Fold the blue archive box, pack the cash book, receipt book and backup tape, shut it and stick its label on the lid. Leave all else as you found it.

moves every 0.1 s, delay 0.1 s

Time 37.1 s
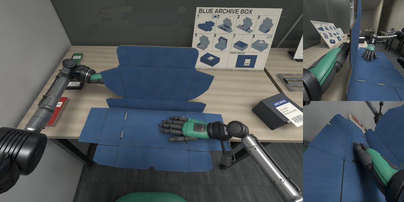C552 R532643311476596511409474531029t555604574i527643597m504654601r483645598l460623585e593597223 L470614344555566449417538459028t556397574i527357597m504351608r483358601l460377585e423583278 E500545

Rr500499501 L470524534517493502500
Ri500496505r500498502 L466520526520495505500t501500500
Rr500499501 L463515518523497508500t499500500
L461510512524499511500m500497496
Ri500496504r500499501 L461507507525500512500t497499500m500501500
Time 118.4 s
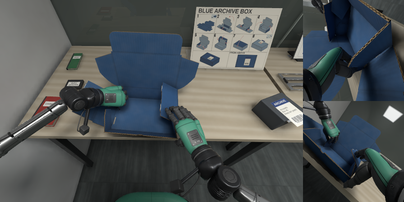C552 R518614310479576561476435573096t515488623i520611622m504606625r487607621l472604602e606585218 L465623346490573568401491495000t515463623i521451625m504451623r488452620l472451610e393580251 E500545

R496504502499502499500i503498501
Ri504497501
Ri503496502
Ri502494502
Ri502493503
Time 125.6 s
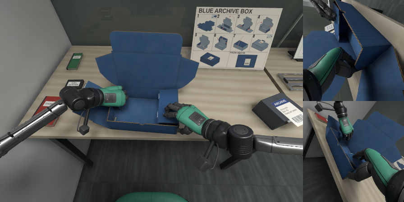C552 R521616313473591530437460567061t514521625i521595627m504600625r487600621l472599605e622545258 L465623346490573568401491495000t515463623i521451625m504451623r488452620l472451610e393580251 E500545

R505503508496483496500t498504499m500495500r500495500l500497501e493471518
R505503509496481495500t499504499i499492501l500497501e490472520
R506503511496480495500t501501500m500497500e489477519
R506504513497480496500i500493501e490485517
R506505516498480497500t501499501e492500513
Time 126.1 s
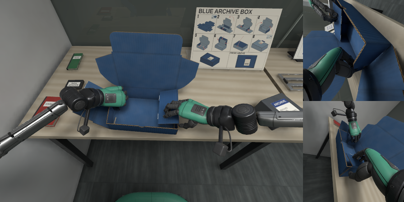C552 R523617316472594518418467547054t513524624i521592628m504594625r487594621l472595607e619532266 L465623346490573568401491495000t515463623i521451625m504451623r488452620l472451610e393580251 E500545

R506506519498480497500m500498501e494513510
R507507522499480497500e493521510
R506507521499483498500t501500500i498492501e492521510
R504506514i497490501m499498500e494513507
Ri497489501e497504504
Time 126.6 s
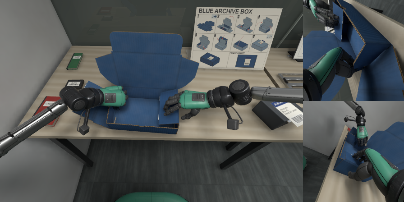C552 R525617324470595506406470516056t514523625i523594628m505594626r487594621l472594607e616537271 L465623347490573568401491495000t515463623i521451625m504451623r488452620l472451610e393580251 E500545

R502505503500500499500i497488501
Ri497487501
Ri497486501
Ri497484501
hold
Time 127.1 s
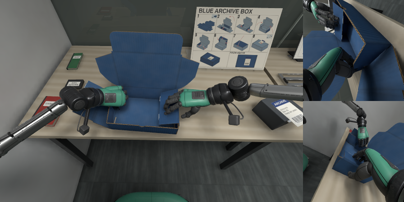C552 R525617325469595505406469513055t514523625i521593628m504593625r487594621l472594607e615539271 L465623346490573568401491495000t514463623i521451625m504451623r488452620l472451610e393580251 E500545

hold
hold
hold
hold
hold
hold
hold
hold
hold
hold
hold
Rm500500499
hold
hold
hold
Rm500500501
hold
hold
hold
hold
hold
hold
hold
Rm501500500
hold
hold
hold
hold
hold
hold
Rm499500500
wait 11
Rm501500499
hold
hold
Rm500500501
hold
hold
hold
hold
Rm499499500
hold
hold
hold
R498507513500499497500t501501500i499504500r500495500l501489502
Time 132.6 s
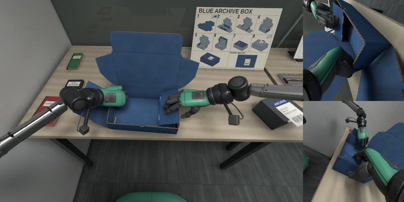C552 R525617325470595505406469513055t514523625i521592628m504593625r487594621l472594607e615539271 L465623346490573568401491495000t514463623i521451625m504451623r488452620l472451610e393580251 E500545

R494509522500497496500t501502500i500508498m500500499e485507518
R491510527499496496500i500508498m501500500r500495500l500491501e481510521
R490509524499497495500i500507498m500499500r500500501l500494500e482509519
R494510517499498493500t500501500i500506498r500500501l500494500
R498511510499499490500t499505499i500501500m499497501r500504500l500510499
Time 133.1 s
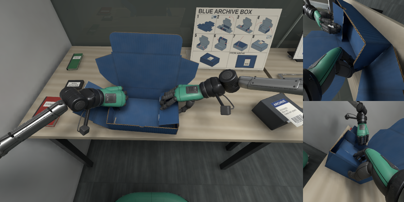C552 R522619333473596503404473509060t516523625i521600626m505596625r488590621l473582609e609542278 L465623346490573568401491495000t515463623i521451625m504451623r488452620l472451610e393580251 E500545

R500512505499500488500t499508498m499496501l500515498
R501514503498501488500i500499500r499500500l500513498
R502515501498501488500t498505499m499493501r500497501
R504516501498501488500t499506499r499498501
R505518501498500489500e490495509
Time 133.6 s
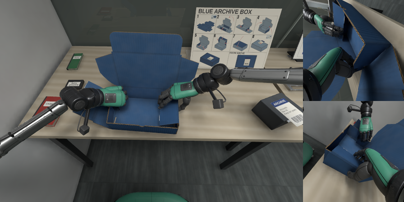C552 R522621335486599503401486508063t516523624i521603625m505599624r488596621l472595607e605537284 L465623347490573568401491495000t514463623i521451625m504451624r488451620l472451610e393580251 E500545

R506520501497500490500e492501507
R508520501497501495500r500497501e496507503
R509520500497501499500r500497501
R510519500497501502500r500497501
R510518500497501503500r499497501
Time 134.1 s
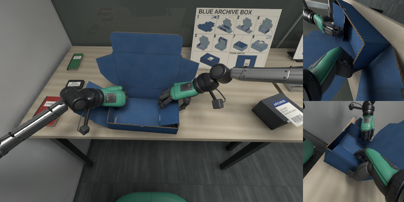C551 R523621336488599504401488507062t516526624i521605624m505602623r488599621l472595607e606538283 L465623347490573568401491495000t514463623i521451625m504451624r488451620l472451610e393580252 E500545

R510517500498501503500r500497501
R510516501498501501500r500497501
R510515501498501499500
R510514501498501499500r500496501
Rr500496501
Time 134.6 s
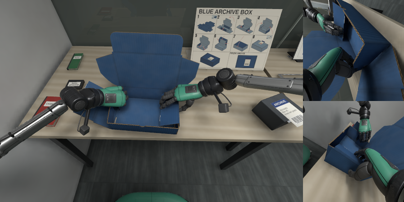C552 R525622335477597504403477507063t516529623i521608623m505606623r488603620l472595607e609544279 L465623347490573568401491496000t514463623i521451625m504451624r488451620l472451610e393580251 E500545

R508513501
Rr500496501
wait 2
R501501502500500500500 L501501502500500500500
hold
Ri500494502m500488501
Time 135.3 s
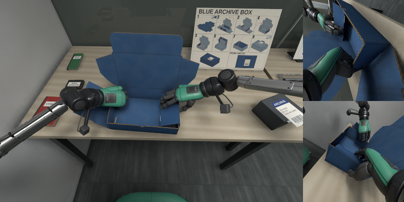C552 R525622335475597504404475507062t516529623i521606624m504605624r488603621l472595607e610546278 L465623346490573568400491496000t515463623i521451625m504450624r488451621l472451610e393580251 E500545

Rt500503499i500497501m500491501r500498501
Ri500498501
Rm500492501
hold
hold
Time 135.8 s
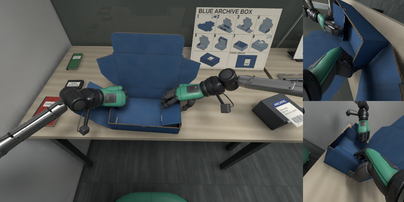C552 R525622335475597504404474507061t515526624i521603625m504601625r488600622l472595607e609545277 L465623346491572568400491496000t515463623i522451625m504450624r488450621l472451610e393580250 E500545

R502508500499500498500 L499506500498500501500
R503512499498500496500 L498511500
R504513499t501502500 L498512499497500501500
R503512499498500496500r500499500
Rr500499500
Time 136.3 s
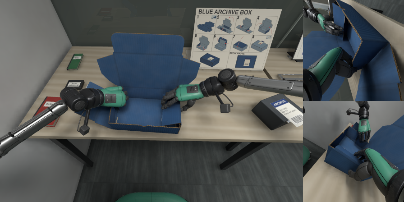C551 R526623336476597504403476507061t515528623i520604625m504603624r488601622l472595607e609546278 L465624347491573568400491496000t514463623i521451625m504450624r488450621l472451610e393580251 E500545

hold
Ri500495501m500489501 L498511500498499501500
hold
hold
R502511499498500499500t500501500
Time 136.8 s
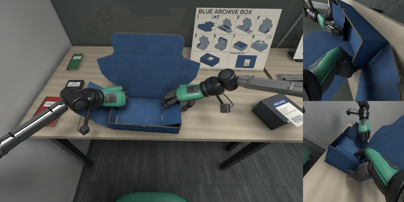C552 R525623335476597503403476507061t516528624i520605624m504603624r488601621l472595607e609546278 L465623347490573568401491496000t514463623i521451625m504450624r488450621l472451610e393580251 E500545

R502510499499500502500
R502509499499500503500
R502507500499500503500i501496502
R502506500499500502500
R502506500499500501500e501509496
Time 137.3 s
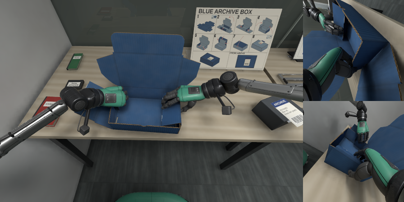C552 R525623335469595503405469508061t516527624i521604625m504602624r487601621l472595607e610549276 L465623347490573568401491496000t514463623i521451625m504450624r488450621l472451610e393580251 E500545

Rt500502499m500490501e500506497
R502506500499500498500i500497501
R502506500499500496500
R503507499499500496500
hold
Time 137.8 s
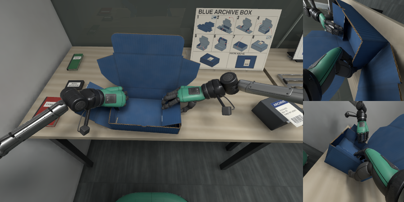C552 R525624335470595503405469508060t516528623i520604625m504602624r487601621l472595607e610550276 L465624347490573568401491496000t514463623i521451625m504450624r488450621l472451610e393580251 E500545

Rt500501500
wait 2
Re500503500
Re501511496
Re501519492
Re500522490
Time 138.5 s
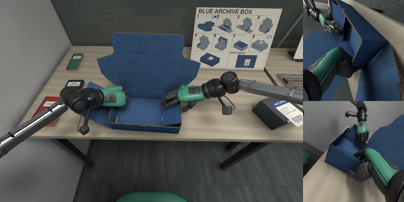C552 R526623335470595503405470508060t515528623i520604625m504603624r487601621l472595607e610551275 L465623347490573568401491496000t514463623i521451625m504450624r488450621l472451610e393580251 E500545

R502507499e498522490
Re497523490
Re496524490
Rm501490501e495525490
R502507499499499497500e493525489
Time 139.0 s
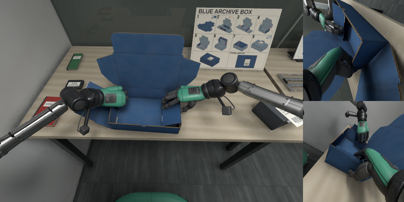C552 R526623335470595504405469508060t515528623i520604625m504603624r487601621l472595607e610562270 L465623347490573568401491496000t514463623i521451625m504450624r488450621l472451610e393580251 E500545

Re491525489
Re489526489
Re488527488
R501507499e485527488
Re483527488
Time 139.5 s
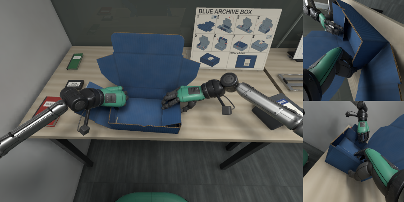C552 R526623335470595504405470507060t515528623i520604625m504602624r487601621l472595607e605574264 L465623347490573568401491496000t514463623i521451625m504450624r488450621l472451610e393580251 E500545

Re486521491
hold
R502507499
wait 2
R502501497499501500500i500499501m501495501r500499500
R503495496499503503500t500501500i500499500m500499500r500499500
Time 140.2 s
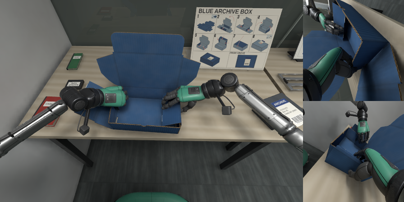C552 R526623335470595504405470508060t515528623i520603625m504602624r487601621l472595607e600582261 L465623347490573568401491496000t514463623i521451625m504450624r488450621l472451610e393580251 E500545

R503489496500503504500t500499500i500501500m500501500r500501500l500501500
R503486497500504505500t500498500i500503499m500502500r500503500l500502499
R501487494500505504500t500496500m500504500r500504500l500502499
R499490492500507504500t500496500m500504500r500503500l500503498
R498494488500509502500t500489501m500502500r500502500
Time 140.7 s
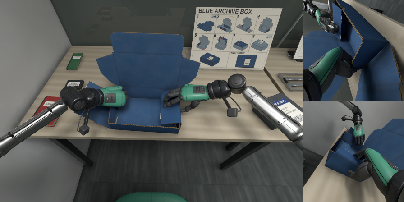C552 R527618333464593506408464513062t515526623i520604625m504604624r487603621l473595607e604582256 L465623346490573568401491496000t514463623i521451625m504450624r488451621l472451610e393580251 E500545

R497497484500511501500t500483501i501502499m500498500r500499500
R496498482500513500500t500480501m500496501r500497500l499502499
R496498482500513500500t500485500i501501500m500495501r500496500l499501500
R495498482500513500500i500501500m500495501r500496500l499500500
R495499483500513500500i500499500m500495500r500496500
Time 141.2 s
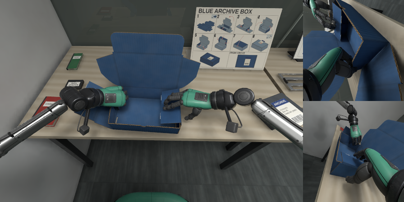C552 R525615325464592513413462531083t515504625i521602625m504602625r487602621l473594607e611579245 L465623346490573568401491496000t514463623i521451625m504450624r488451621l472451610e393580251 E500545

R495499485500514500500i500497500m500495500r500496500
R495500487499515500500t500499500i500497500m500496500r500496500
R494500488499516500500i501502499m500496500r500495500
R493501489500516500500i501502498m500497500
R492501490500516500500i500499498
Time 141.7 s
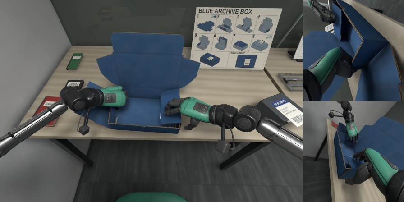C552 R523615317468592521423462552079t515501624i521596627m504595625r487595621l472594607e616575235 L465623346490573568401491496000t514463623i521451625m504450624r488451621l472451610e393580251 E500545

R493501491500517500500i500499499
R493501493500517499500i500497499
R493501494501517498500
R493501497501516497500
R493501499501516497500
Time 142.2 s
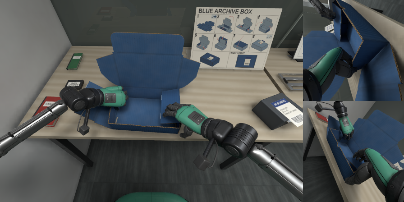C552 R520615313476592530441462571077t515501624i521593625m504593625r487593621l472594607e604588221 L465623346490573568401491496000t514463623i521451625m504450624r488451621l472451610e393580251 E500545

R492501500502516496500
R492501500502517496500
R492501500502517496500
R492501500501515497500
R495501500501509498500
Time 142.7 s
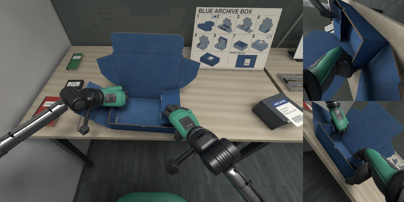C552 R518615312490592537463462585077t515501624i521593625m504593625r487593621l472594607e582599209 L465623346490573568401491496000t514463623i521451625m504450624r488451621l472451610e393580251 E500545

hold
R500501501500501499500
hold
hold
hold
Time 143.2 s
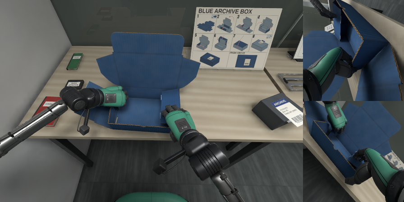C552 R517615312495592538469462587077t515501624i521593625m504593625r487593621l472594607e575600206 L465623346490573568401491496000t514463623i521451625m504450624r488451621l472451610e393580251 E500545

hold
Rt501508500
Rt503524500
Rt502524501
Rt502522500
Rt502520499
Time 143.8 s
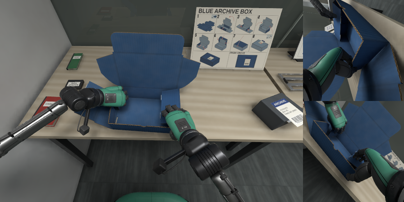C552 R517615312495592538469462587058t517520625i521593625m504593625r487593621l472594607e575600206 L465623346490573568401491496000t514463623i521451625m504450624r488451621l472451610e393580251 E500545

Rt502518498
Rt502516497
Rt502523492
Rt501522492
Rt500517492
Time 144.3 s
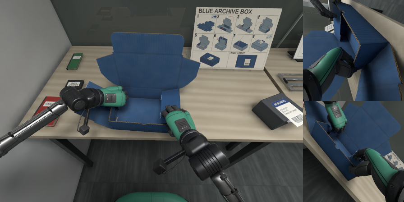C552 R517615312495592538469462587034t520544623i521593625m504593625r487593621l472594607e575600206 L465623346490573568401491496000t514463623i521451625m504450624r488451621l472451610e393580251 E500545

Rt499507496
Rt497495500
Rt496488502
R500502503498500498500t496487502
R501506504495500495500t496484503
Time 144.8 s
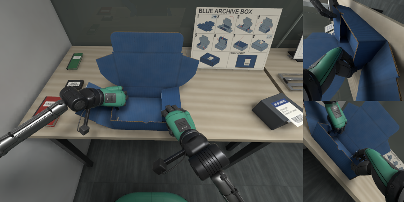C552 R517615312495592538469462587026t518552618i521593625m504593625r487593621l472594607e575600206 L465623347490573568401491495000t514463623i521451625m504450624r488451621l472451610e393580251 E500545

R501508504493500492500t497487503
R500507503491501490500t498495503
R499506503490502490500t500503501
R499506504489502490500
R499507503489502490500e490506529
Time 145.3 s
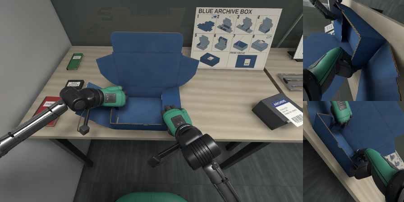C552 R517617313508596528467476591041t514537622i521593625m504593625r487593621l472594607e570604213 L465623347490573568401491495000t514463623i521451625m504450624r488451621l472451610e393580251 E500545

R499508503488503490500t500501500e497505535
R500509503487503490500e500503538
R501511503486503490500e495502535
R501512502488502491500
hold
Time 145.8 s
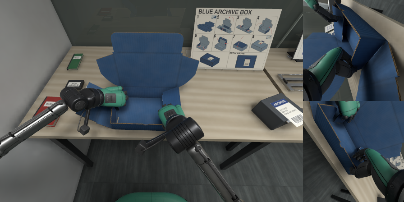C551 R517617313524596513468495594039t514539623i521593625m503593623r487593621l472594607e568606229 L465624347490573568401491495000t514463623i521451625m504450624r488451621l472451610e393580251 E500545

hold
R504513501
hold
Rm501500502
R504510503498501503500t500501500m500500501
R504506506501500505500t500499500m500501500r500501500
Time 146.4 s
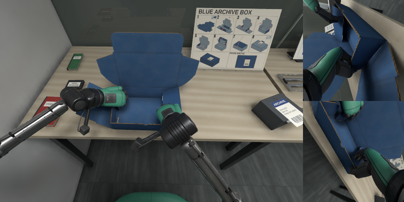C551 R516617314528595511468498595039t514539623i521593625m502593623r487593621l472594607e567606232 L465624347490573568401491496000t514463623i521451625m504450624r488451621l472451610e393580251 E500545

R505503508504499507500t500499500i500502500m500502500r500502500l500502500
R504500510506499507500t500499500i500501500m500503500r500503500l500501500
R502496509507499508500i500499500l500499500
R501494508508500508500i500497500r499500500l500498500
R501494507506500506500i500496500r500498500l500498500
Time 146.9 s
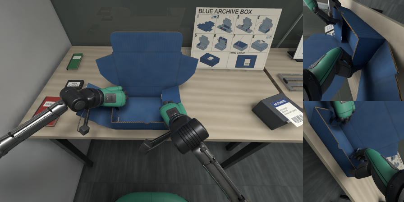C552 R517616317516596522467484593044t515535624i521593625m503594623r487595621l472594607e571605227 L465623347490573568401491495000t514463623i521451625m504450624r488451621l472451610e393580251 E500545

R502496506504500504500t500503499i500496500m500498500r500497500l500498500
R503499505500500503500i500496500m500497500r500496500l500496501
R503501504497500502500t499504498i500496500m500496500r500495500l500496501
R503502503495501501500i500496500m500496500r500495500
R503501503496501500500i500496500m500496500r500496500
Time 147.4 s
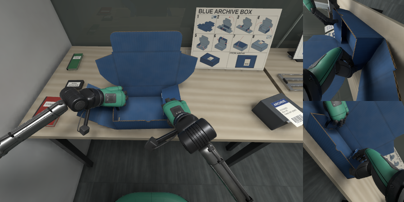C552 R518615319510596525468480593038t515536623i521587625m503591623r487590621l472589608e574604225 L465623347490573568401491495000t514463623i521451625m504451624r488451621l472451610e393580251 E500545

R502501502497501500500t499503499i500496500m500496500r500496500
Ri500496500m500496500r500496500
Rm500495500r500495500
Rt499502500m500495501
hold
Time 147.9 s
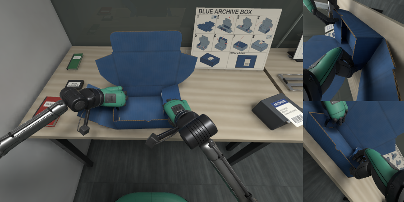C552 R519615319510597521469483594031t515537622i521582625m503584623r487583621l472588608e573605226 L465623347490573568401491495000t514463623i521451625m504451624r488451621l472451610e393580251 E500545

Rm500498500
hold
Rt499501500
R500501502t500492501i500497500m501499502r500497501l500493501
R500501503501500500500i500495500m501493502r500495501l500491501
R500501504t501493501i500495500m501491502
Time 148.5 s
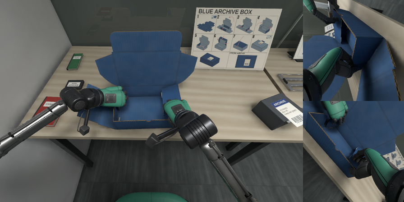C552 R519615319510597522469482594032t514533623i521580625m503581624r487581622l472584609e573605227 L465623347490573568401491495000t514463623i521451625m504451624r488451621l472451610e393580251 E500545

R499502504501499500500t500496501i500495501m500496501r500495500l500494500
R499502504501499501500t500497500i500496500m500495500r500495500l500495500
R499502504t500492500i500497500
R500502504501500501500t500492500m500497500
Rt500493500m500497500
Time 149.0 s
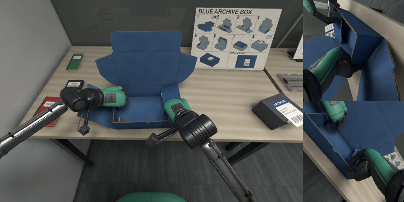C552 R518615320509597524469480593035t515523624i521573625m504574625r487573622l472576609e573605227 L465623347490573568401491495000t514463623i521451625m504451624r488451620l472451610e393580251 E500545

hold
Rt500500499
Rt500502500
Rt500501500r500499500l500499500
R500502502500500500500t500504500i500495500m500495500r500494500l500495500
R500502502502500500500t500505500
R500502503503500501500t500500501i500495500m500495500r500494500l501495500
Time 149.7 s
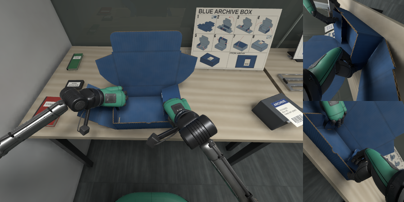C552 R518615321509596526469478592035t515520624i521570625m504570626r487571622l472572609e574605226 L465623347490573568401491495000t514463623i521451625m504451624r488451620l472451610e393580251 E500545

R500502503503500501500t500501500i500501500m500499500r500494499l501495500
R500502504503500501500t501514497i500494499m500497499
R500502504503500501500t502529491i500488496m500494497l500497500
R500502503502500501500t503535488i499483495m501492497
Rt503526490i499489496
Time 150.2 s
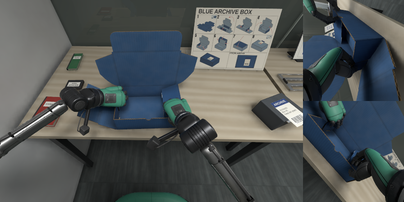C552 R518615322507595532469472591011t516535621i521559623m504563623r487566621l473566609e575604224 L465623347490573568401491495000t514463623i521451625m504451623r488451620l472451610e393580251 E500545

R500501503t502517493i500491498m500493499r500494500l500495500
Rt501511496i500492498r500491500l500494500
Rt501505499i500495499m500498501l500494500
R500502502500500500500t500500501i500499500m500502502
R500502502500500501500t500497502i500502501m500504502
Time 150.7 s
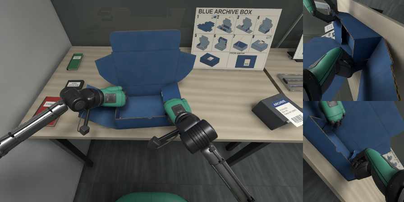C552 R518615322507594532469471590001t516540621i520555623m504556623r487562623l472560609e575604224 L465623347490573568401491495000t514463623i521451625m504451623r488451620l472451610e393580251 E500545

R501503502499500504500t500495501i500503501r500496499
R501504502498500508500t500497501i500501501m500500501r500495499l500497500
R502505501498500510500t500497501r501494499
R502505501498500511500i500500501l500498500
R502505501498500511500t499498501i500501501
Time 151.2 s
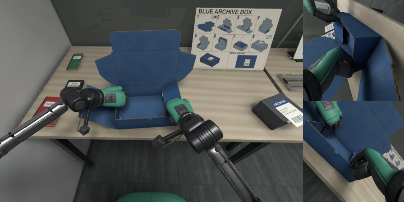C552 R518615322497595532471469590009t516534623i521558624m504558625r487559622l472556609e577603222 L465623347490573568401491495000t514463623i521451625m504451623r488451620l472451610e393580251 E500545

R502504502499501511500
R502505501499501510500
R502505501498500510500m500501500
R502506501498500510500t500499500
R502506502498501510500
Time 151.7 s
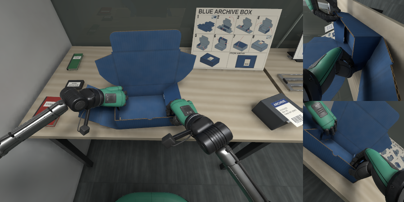C552 R518615322481593531476465591012t515532624i521559625m504559625r488556622l475557609e580602219 L465623347490573568401491495000t514463623i521451625m504451623r488451620l472451610e393580251 E500545

R502506502498501507500
R501506502
hold
hold
R501505501
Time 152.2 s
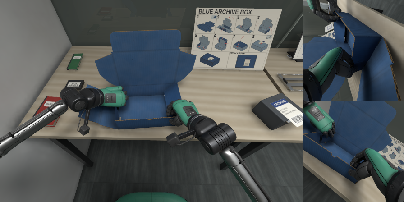C552 R518616323475592531479464591014t515530624i521559625m504559625r488555621l477557609e581601217 L465623347490573568401491495000t514463623i521451625m504451623r488451620l472451610e393580251 E500545

Rt500499500l496499500
Rt498482500
Rt495472501
Rt495473500
Rt496477498
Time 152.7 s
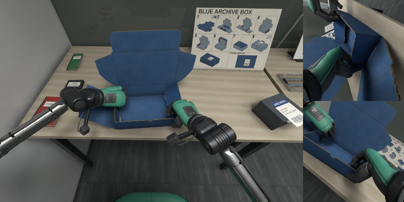C552 R519616322475592531479464591034t512509625i521559625m504559625r488555621l477557609e582601217 L465623347490573568401491495000t514463623i521451625m504451623r488451620l472451610e393580251 E500545

Rt497481496
Rt498484496
Rt498485495
hold
hold
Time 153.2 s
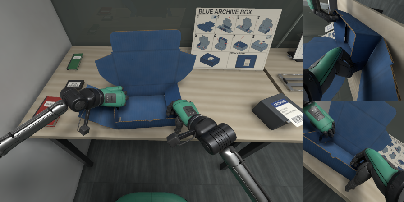C552 R519616322475592531479464591062t508481620i521559625m504559625r488554621l477557609e582601217 L465623347490573568401491495000t514463623i521451625m504451623r488451620l472451610e393580251 E500545

R500504501
R499501502498497501500
R498497503496494502500
R498496505495491502500
R499496507495489502500
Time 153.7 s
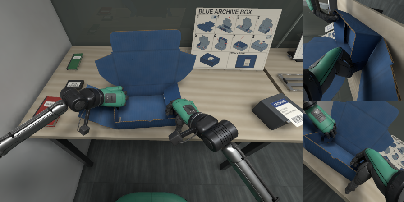C552 R518615323472592527475466591065t507478618i521559625m504559625r488554621l476556609e583601219 L465623347490573568401491495000t514463623i521451625m504451623r488451620l472451610e393580251 E500545

R500497510495487502500
R501497512494485502500
R502498513493484502500
R502499513493484502500
R501499513493484502500
